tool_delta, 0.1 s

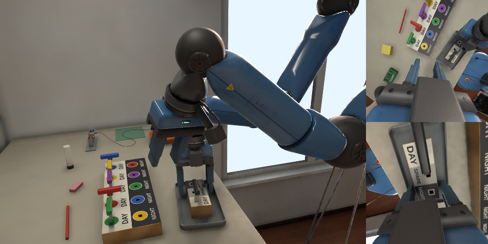R 16 423 666, 1 99 -13, -99 0 -10, 68. L -46 244 502, -32 90 29, 86 15 49, 37. Camera 450, -1 33 94, 100 4 0

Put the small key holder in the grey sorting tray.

R501500496500500500500 L500500500
